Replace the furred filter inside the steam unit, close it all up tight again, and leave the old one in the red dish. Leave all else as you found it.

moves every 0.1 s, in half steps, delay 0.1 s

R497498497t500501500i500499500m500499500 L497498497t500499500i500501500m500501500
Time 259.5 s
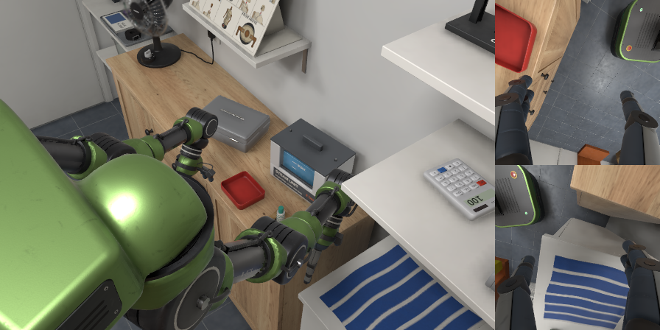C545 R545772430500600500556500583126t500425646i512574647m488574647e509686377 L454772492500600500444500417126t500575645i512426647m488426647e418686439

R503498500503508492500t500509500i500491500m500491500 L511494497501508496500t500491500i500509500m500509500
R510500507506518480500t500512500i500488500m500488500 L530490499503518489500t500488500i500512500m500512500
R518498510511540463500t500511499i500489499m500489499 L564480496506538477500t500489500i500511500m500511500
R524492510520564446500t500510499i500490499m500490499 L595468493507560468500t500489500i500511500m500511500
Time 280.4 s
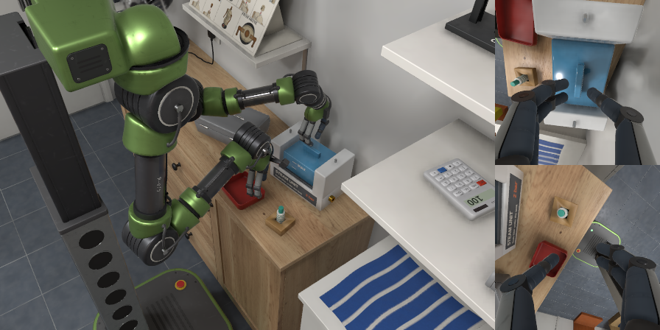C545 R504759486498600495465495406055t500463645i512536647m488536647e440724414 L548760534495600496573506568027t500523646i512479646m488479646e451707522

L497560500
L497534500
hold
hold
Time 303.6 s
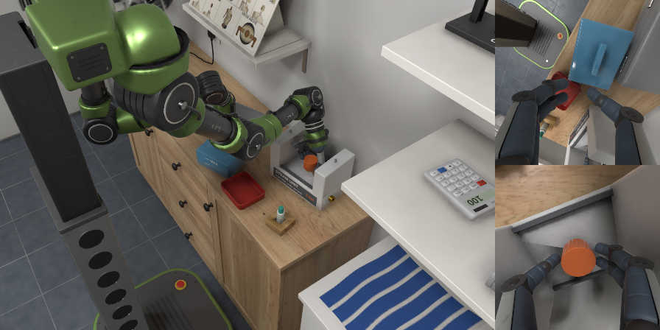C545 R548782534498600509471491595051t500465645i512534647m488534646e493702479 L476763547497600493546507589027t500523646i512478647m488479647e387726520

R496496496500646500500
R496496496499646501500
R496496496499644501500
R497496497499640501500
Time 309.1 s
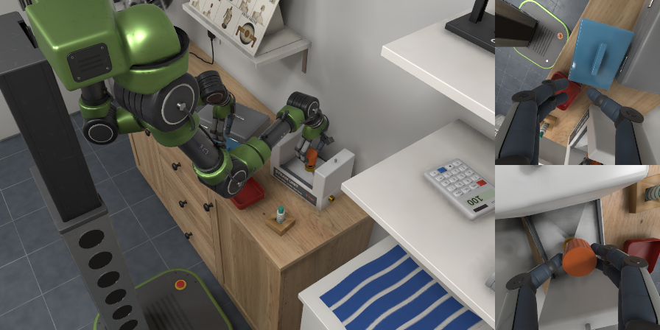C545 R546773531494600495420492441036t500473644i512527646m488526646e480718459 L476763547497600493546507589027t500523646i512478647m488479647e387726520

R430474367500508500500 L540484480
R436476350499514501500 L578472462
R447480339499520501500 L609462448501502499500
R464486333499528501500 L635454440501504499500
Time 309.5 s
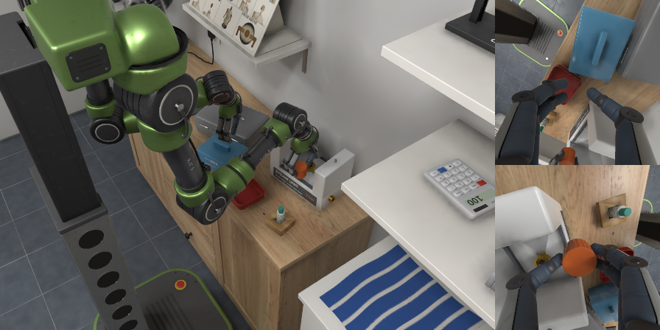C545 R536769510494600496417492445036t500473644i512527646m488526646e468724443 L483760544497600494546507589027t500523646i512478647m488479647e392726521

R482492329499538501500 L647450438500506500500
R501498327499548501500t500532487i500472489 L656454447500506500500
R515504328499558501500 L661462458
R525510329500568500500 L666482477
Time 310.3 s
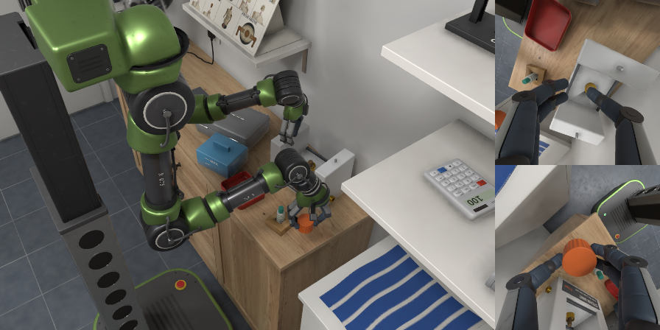C545 R538769456491600501400491503036t500473644i512526646m488526646e446726425 L534754533495600495549507587027t500523646i512478647m488479647e440715521

R518514328497572500500 L586530513
R514512332497560500500 L548518509
R512508342497548500500
R512504370497532500500
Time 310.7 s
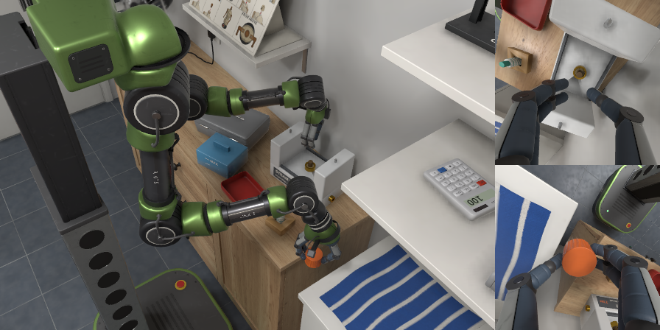C545 R541772429492600504409491540036t500473644i512526646m488526646e444726428 L548759535496600494550507586027t500523646i512478647m488479647e454705522

R512502404
R510500442499508499500
hold
hold
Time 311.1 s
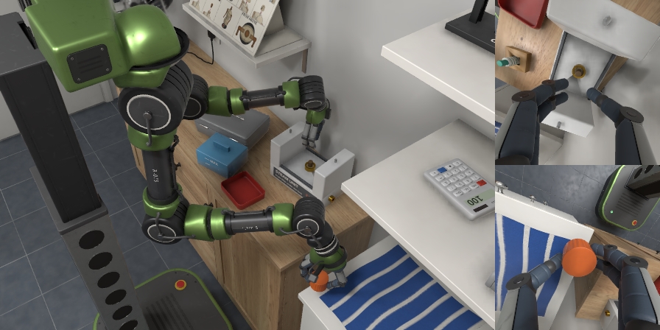C545 R543772414492600505414491550036t500473644i512526646m488526646e447726430 L549759535497600494550506586027t500523646i512478647m488479647e455704522

hold
R497498500497500500500
L497498500
hold
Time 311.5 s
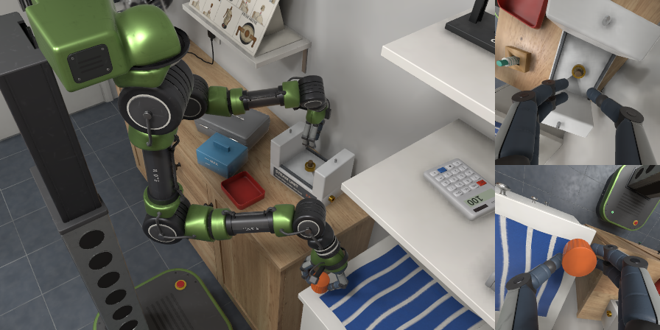C545 R543772413493600504414492550036t500473644i512526646m488526646e447726430 L549759535497600494550506586027t500523646i512478647m488479647e455704522

hold
L497518500
L496538499499500501500
L496568499
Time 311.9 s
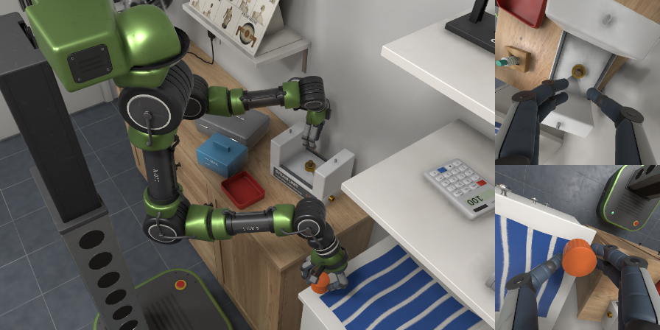C545 R543772413493600504414492550036t500473644i512526646m488526646e447726430 L549761535497600494550507586027t500523646i512478647m488479647e455704522

L496586499
L497594500
L497588500
L497570500
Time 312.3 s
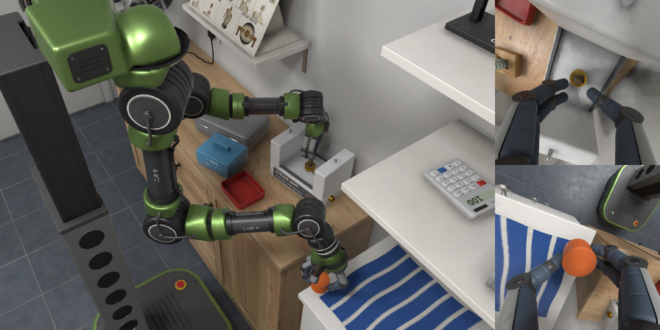C545 R543772413493600504414492550036t500473644i512526646m488526646e447726430 L549775534496600494550508586027t500523646i512478647m488479647e457702522

L494550500
L494528500
hold
hold
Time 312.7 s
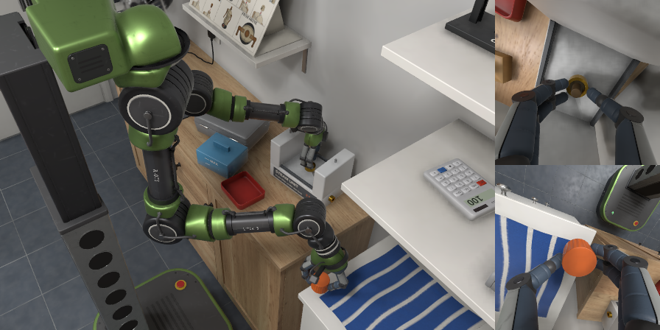C545 R543772413493600504414492550036t500473644i512526646m488526646e447726430 L548782534496600494550507586027t500523646i512478647m488479647e458701522

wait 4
L497498503
hold
hold
Lt500495500i500505500m500505500
hold
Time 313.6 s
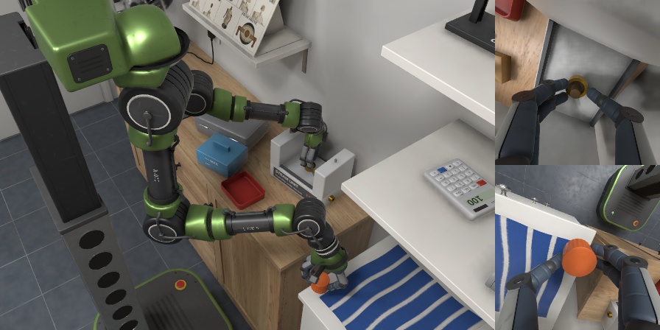C545 R543772413493600504414492550036t500473644i512526646m488526646e447726430 L548782535496600494550507586026t500522646i512479647m488479647e459701522

Lt500495500i500505500m500505500
Lt500495500i500505500m500505500
Lt500495500i500505500m500505500
Lt500495500i500505500m500505500
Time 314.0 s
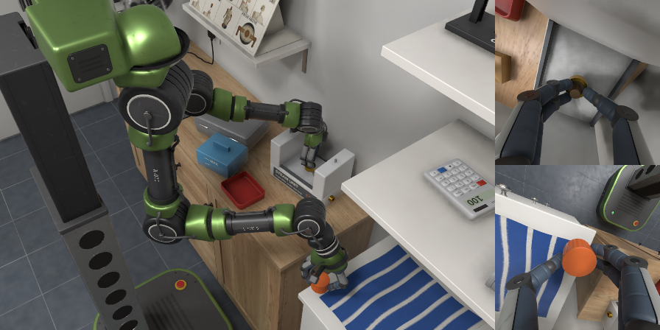C545 R543772413493600504414492550036t500473644i512526646m488526646e447726430 L548782535496600494550507586013t500516646i512485647m488485647e459701522

Lt500495500i500506500m500505500
Lt500499500i500506500m500501500
Lt500497499i500502499m500503499
Rt500531487m500472489 Lt500493496i500504497m500506497
L497498500t500490496i500505497m500508497
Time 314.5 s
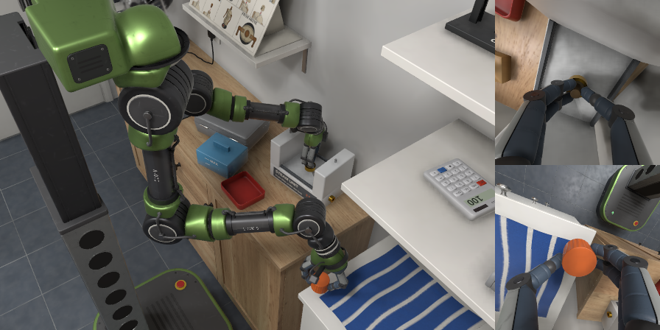C545 R543772413493600504414492550036t500473644i512526646m488526646e447726430 L548782535496600494550507586007t500513646i512489647m488488647e459701522

hold
L497486500t500492497i500505498
L497468500
L497446500i500506498m500508497
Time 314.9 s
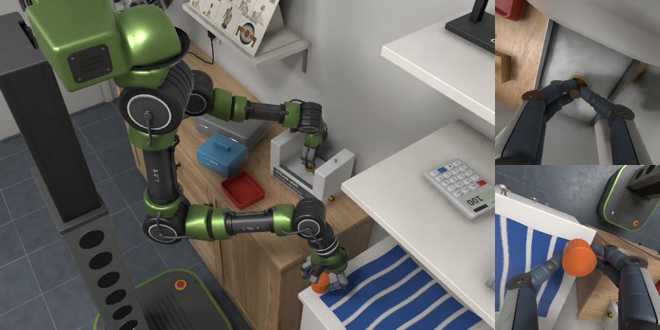C545 R544772413493600504414492550036t500473644i512526646m488526646e447726430 L548782535496600494550507586005t500511645i512490646m488488647e458702522

L497428500
L496422501t500491496i500507497m500509496
L496416501t500489495m500510496
L487428496i500508497
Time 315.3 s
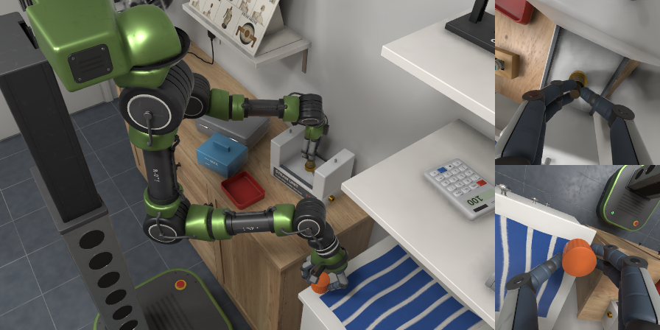C545 R544772413493600504414492550036t500473644i512526646m488526646e447726430 L548773535496600494550507586005t500511645i512490646m488488647e456704522

L469448489
L438472474
L403488459m500511496
L373498446
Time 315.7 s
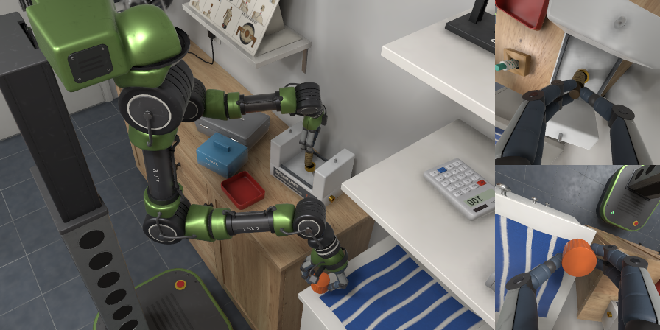C545 R543772413492600504414492550036t500473644i512526646m488526646e447726430 L545764533496600494550507586005t500511645i512490646m488488647e451707521

L353504440500502500500
L343516447
L338528458
L340540475
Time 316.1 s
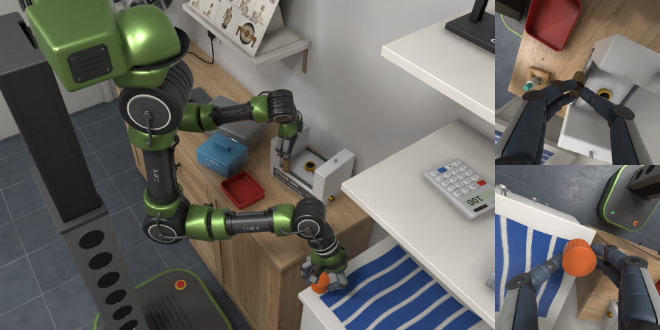C545 R543772413493600504414492550036t500473644i512526646m488526646e447726430 L524764524497600494550507586004t500511645i512490646m488489647e431719518

L344550491
L366550501
L394544504
L431528501
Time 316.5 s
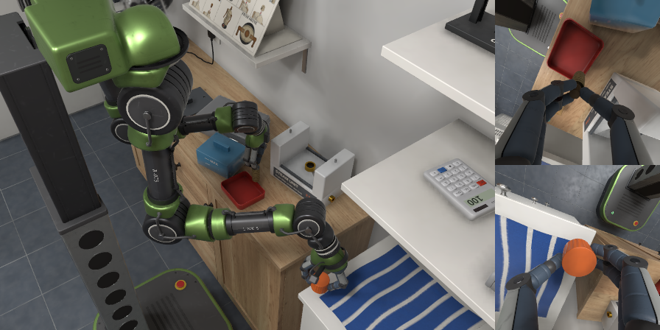C545 R543772413493600504414492550036t500473644i512526646m488526646e447726430 L499771521497600494551507586004t500511645i512490646m488489647e407725520

L463516500
Rt500531488i500471488
hold
hold
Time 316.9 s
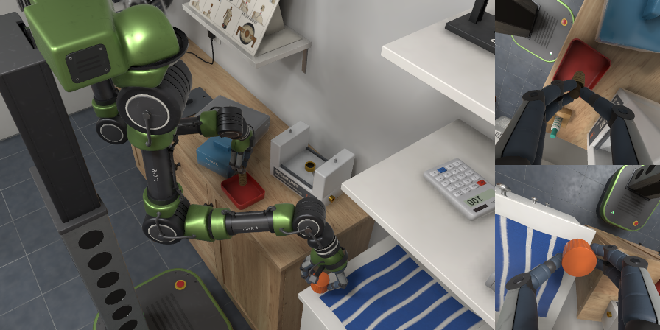C545 R543772413493600504414492550036t500473644i512526646m488526646e447726430 L491775521496600494551507586004t500511645i512490646m488489647e399726521

hold
L497514506496500501500
L499532507493500501500
L499552507
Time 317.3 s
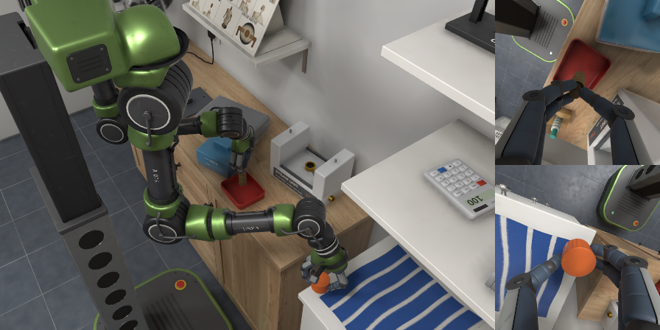C545 R543772413493600504414492550036t500473645i512526646m488526646e447726430 L491776522496600493551508586004t500511645i512490646m488489647e399726521

L499560504496500501500
L499552501
L499536501
L497518500
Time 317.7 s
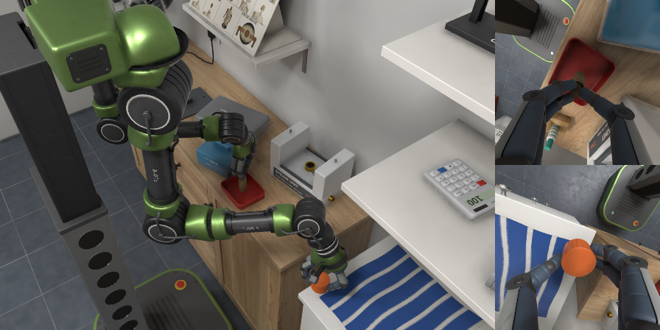C545 R543772413493600504414492550036t500473645i512526646m488526646e447726430 L491785522495599491551511586004t500511645i512490646m488489647e399726521

L497508500
hold
hold
hold
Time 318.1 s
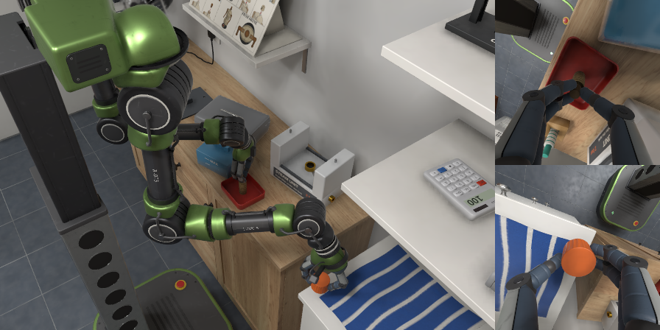C545 R543772413493600504414492550036t500473645i512526646m488526646e447726430 L491787522495599491551511586004t500511645i512490646m488489647e399726521

Lt500492497i500506498m500508496
Lt500497499i500502499m500503499
Lt500501500i500499500m500499500
Lt500502500i500498500m500498500
Lt500503500i500497500m500497500
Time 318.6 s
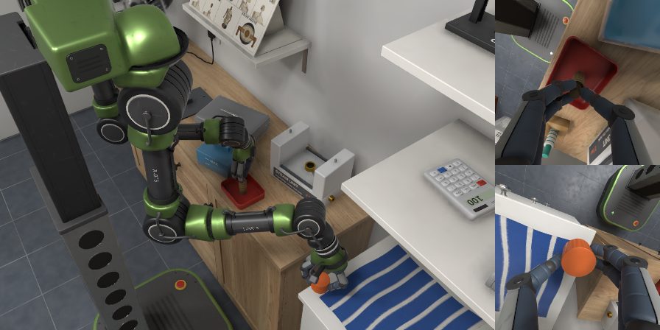C545 R543772413493600504414492550036t500473645i512526646m488526646e447726430 L491787522495599491551511586007t500512645i512489646m488488647e399726521

Lt500504500i500496500m500496500
Lt500509500i500489500m500491500
Li500491500m500493500
Li500494500
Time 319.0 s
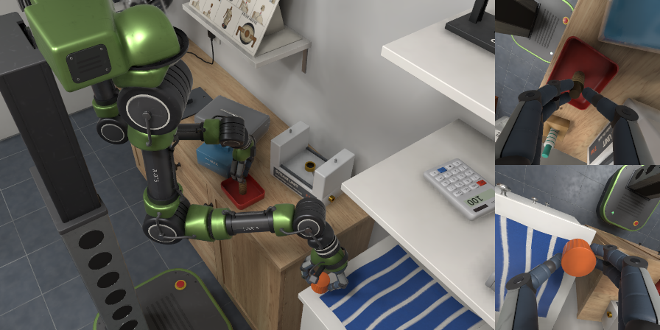C545 R543772413493600504414492550036t500473645i512526646m488526646e447726430 L491787522495599491551511586021t500519645i512482646m488481647e399726521

hold
L497488500
L497470500
L501456496
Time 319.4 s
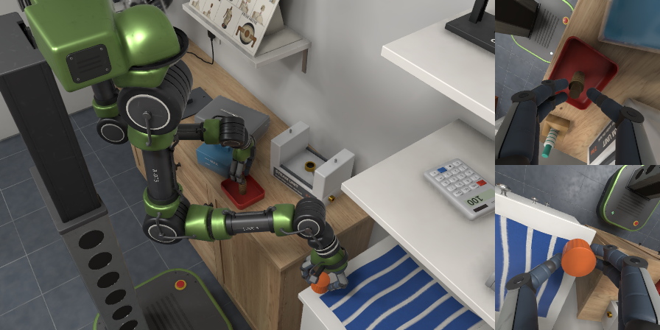C545 R543772413493600504414492550036t500473645i512526646m488526646e447726430 L491787522495599491551511586027t500522645i512478646m488478647e399726521

L510456487
L531460466
L557464438503500500500
L581466411504500499500
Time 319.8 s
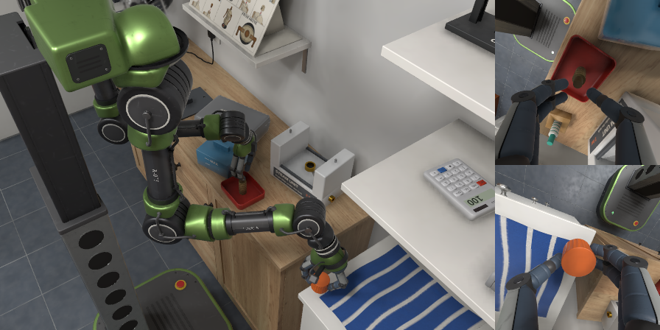C545 R543772413493600504414492550036t500473645i512526646m488526646e447726430 L492780521495599491551511586027t500522645i512478646m488478647e400726520

L598468389506498497500
L604470377
L604470375
L591472387501500499500
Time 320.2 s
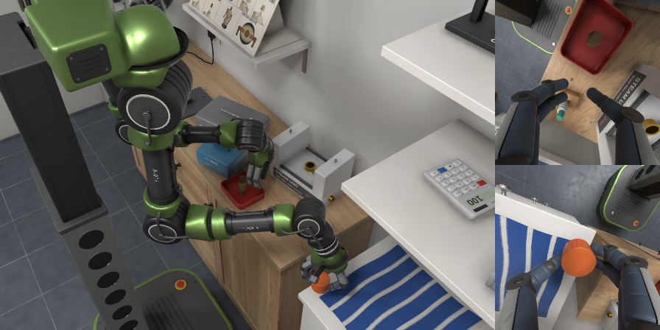C545 R544772413493600504414492550036t500473645i512526646m488526646e447726430 L509775502496600494550508586027t500522645i512478646m488478647e422722513

L571476413
L546484444
R496498501 L523490472
hold
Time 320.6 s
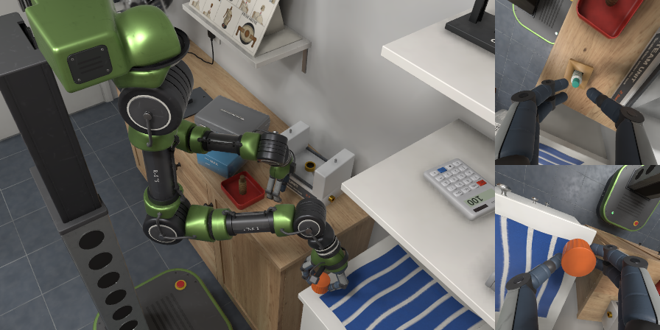C545 R544772413493600504414492550036t500473645i512526646m488526646e447726430 L521771489496600494550507586027t500522645i512478646m488478647e433717506

hold
L497498500
hold
L497502500
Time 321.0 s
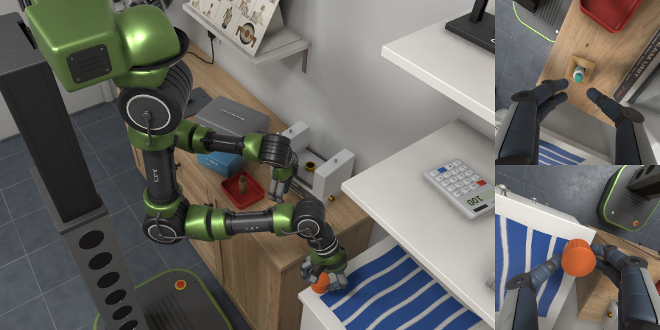C545 R543772413493600504414492550036t500473645i512526646m488526646e447726430 L522771488496600494550507586027t500522645i512478646m488478647e434716506

L497518500
L496538501
L496560501
L496570501
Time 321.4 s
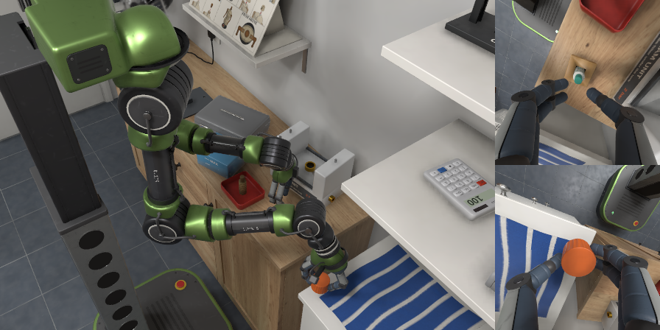C545 R543772413493600504414492550036t500473645i512526646m488526646e447726430 L521776488496600494550507586027t500522645i512478646m488478647e434716506

L497564500
L497550500
L497528500
hold
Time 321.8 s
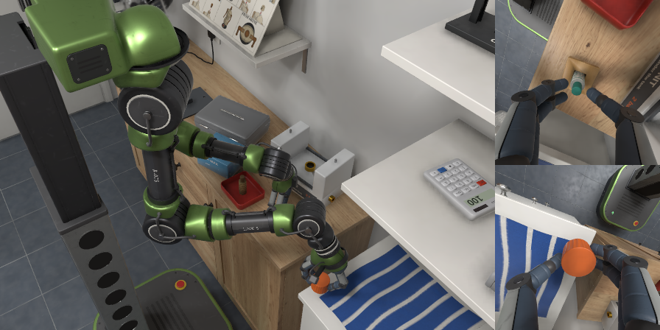C545 R543772413493600504414492550036t500473645i512526646m488526646e447726430 L521785488496600494550507586027t500522645i512478646m488478647e434716506

hold
hold
hold
Lt500496500i500505500m500506499
hold
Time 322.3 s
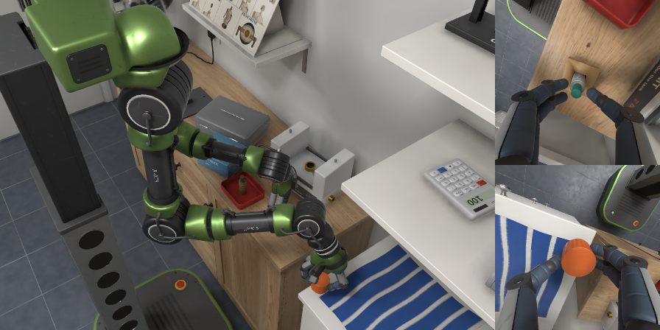C545 R543772413493600504414492550036t500473645i512526646m488526646e447726430 L521786488496600494550507586025t500522645i512479647m488479647e434716506

Lt500496500i500505500m500506500
Lt500496500i500505500m500505500
Lt500496500i500505500m500505500
Lt500496500i500505500m500505500
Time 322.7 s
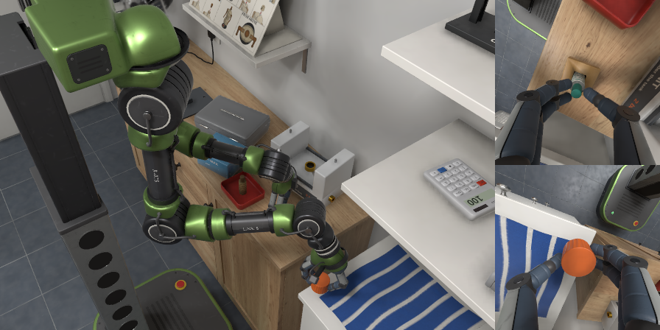C545 R543772413493600504414492550036t500473645i512526646m488526646e447726430 L521786488496600494550507586013t500516645i512485647m488486647e434716506

Lt500496500i500505500m500505500
Lt500496500i500505500m500505500
Lt500501500i500505500m500500499
Lt500499500i500501500m500502499
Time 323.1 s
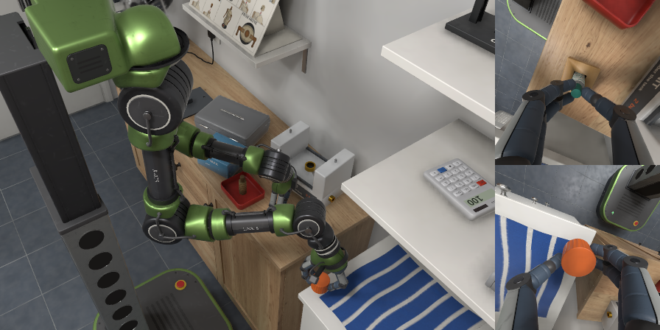C545 R543772413493600504414492550036t500473645i512526646m488526646e447726430 L521786488497600494550507586008t500514646i512490647m488489647e434716506

Lt500494498i500503498m500505498
Lt500490496i500505497m500508497
L499490501
L499472501
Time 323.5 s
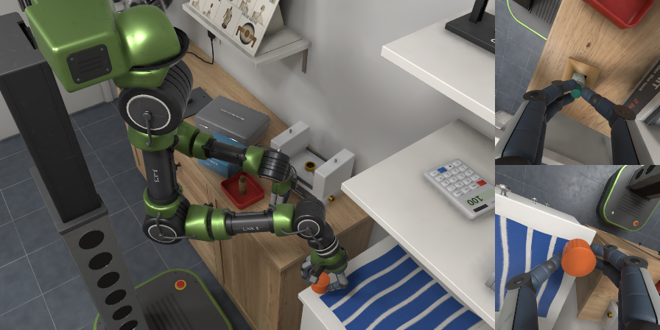C545 R543772413493600504414492550036t500473645i512526646m488526646e447726430 L521786488496600494550507586006t500513645i512491646m488489647e434716506

L500456503i500505498
L500450506
L508450523
L521450547
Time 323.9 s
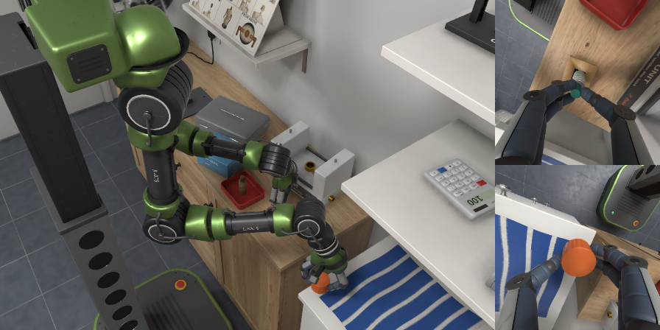C545 R543772413493600504414492550036t500473645i512526646m488526646e447726430 L522780488497600494550507586005t500512645i512491646m488489647e434716506

L536440574
L549426595
L556414611
L562412619
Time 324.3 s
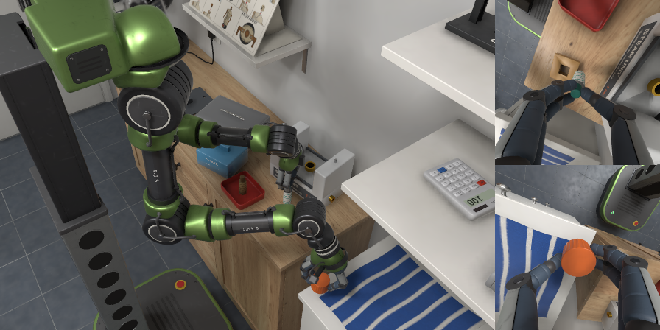C545 R543772413493600504414492550036t500473645i512526646m488526646e447726430 L529768502496600494550507586005t500512645i512491646m488489647e438715510

L567422625
L573442630
L573464628
L569484615
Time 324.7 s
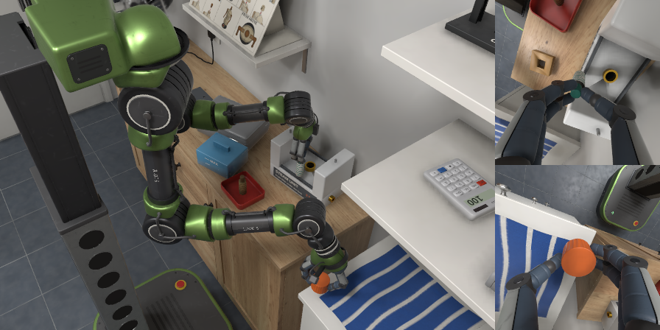C545 R543772413493600504414492550036t500473645i512526646m488526646e447726430 L539758520496600494550507586005t500512645i512491646m488489647e445711515

L553504588t500492497i500506498m500509497
L534520557t500491496i500507497
L515530530t500489496i500508497m500510496
L503536511
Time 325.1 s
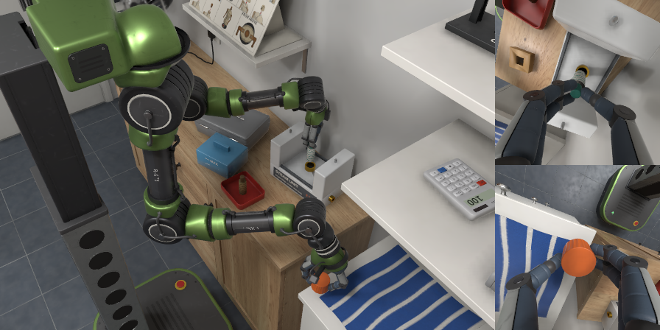C545 R543772413493600504414492550036t500473645i512526646m488526646e447726430 L548760534496600494550508586005t500512645i512491646m488490647e455704521

L499534504
hold
hold
hold
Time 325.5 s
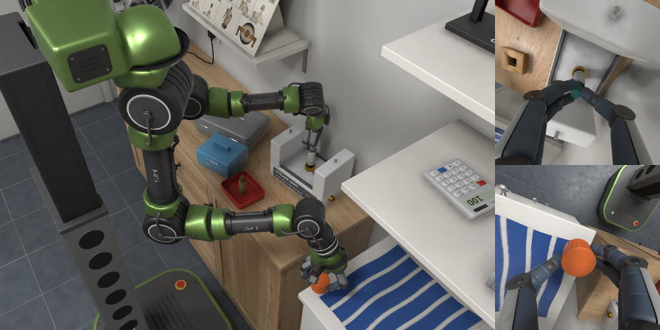C545 R543772413493600504414492550036t500473645i512526646m488526646e447726430 L549765534496600494550507586005t500512645i512491646m488490647e455704522

hold
hold
L496504501494498500500
L497510503492498500500
L497516503
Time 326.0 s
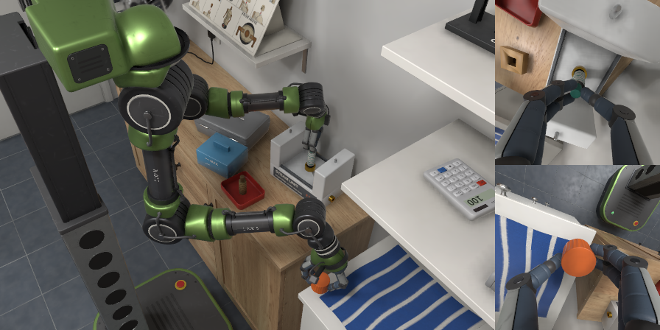C545 R543772413493600504414492550036t500473645i512526646m488526646e447726430 L548765534496600492550509586005t500512645i512491646m488490647e455704522

L499516501
hold
L497504500
hold
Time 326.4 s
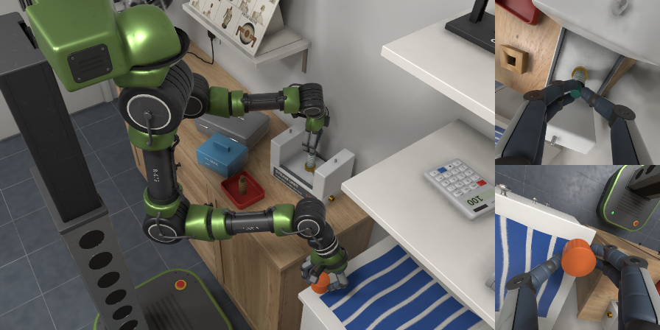C545 R543772413493600504414492550036t500473645i512526646m488526646e447726430 L549767535496599490549510586005t500512645i512491646m488490647e455704523

hold
Lt500494497i500505498m500508497
L497502500
L497514500
L497530500m500507497
L497546500
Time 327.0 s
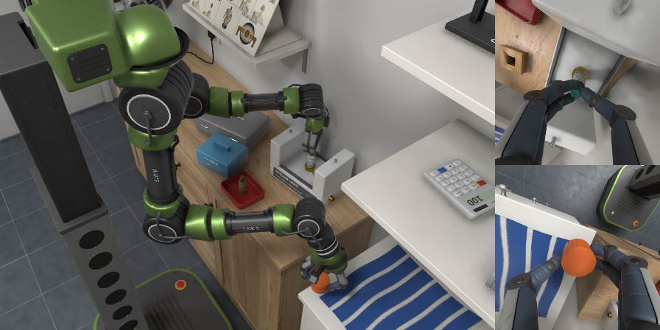C545 R543772413493600504414492550036t500473645i512526646m488526646e447726430 L549769534496599490549510586005t500513645i512491646m488490647e456704523

L497554500t500492497m500508497
L497558500t500490497i500506498m500509497
L496556501t500489496i500507497m500510496
L496546501
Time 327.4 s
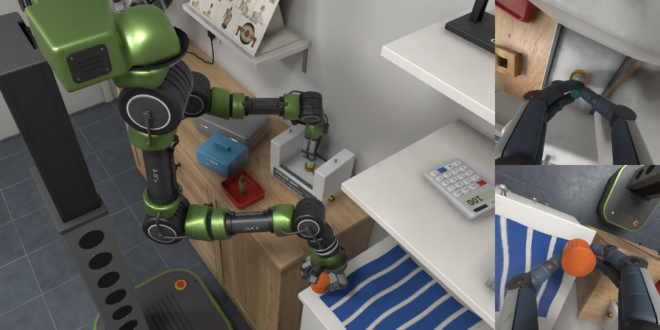C545 R543772413493600504414492550036t500473645i512526646m488526646e447726430 L549776534496599490549510586005t500512645i512491646m488490647e457702523

L496534501t500490496
L497520500
Lt500492497i500506498m500509497
Lt500491496i500507497m500510496
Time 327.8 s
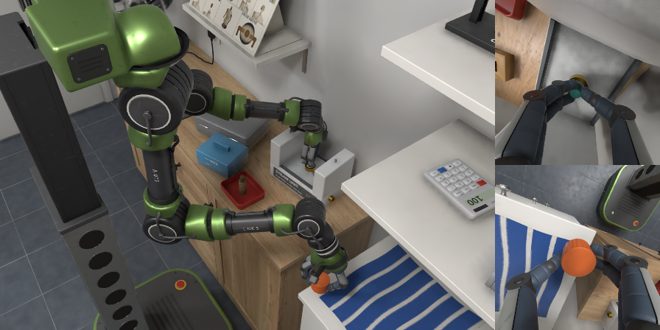C545 R543772413493600504414492550036t500473645i512526646m488526646e447726430 L549782535496599490549510586004t500512645i512491646m488490646e459701523

Lt500490496
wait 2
L497502500t500495498i500504499m500505498
Lt500501500i500501500m500501500
L497500500t500502500i500499500m500499500
L497496500t500503500i500497500m500497500
L497476500t500503500i500496500m500496500
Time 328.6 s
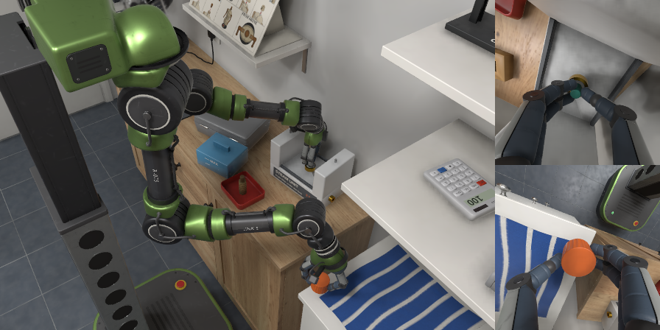C545 R543772413493600504414492550036t500473645i512526646m488526646e447726430 L549782534496599490549510586007t500514645i512490646m488489647e459701523

L497446500t500508500i500490500m500490500
L497408500i500489501m500490500
L496384501t500505501i500492501m500494500
L494386500
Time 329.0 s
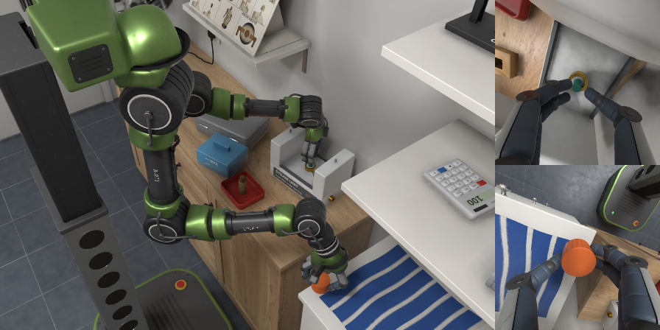C545 R544772413492600504414492550036t500473645i512526646m488526646e447726430 L549776535497599490549510586022t500520645i512482646m488481647e457703523

L496404501i500499500
L496440501
hold
hold
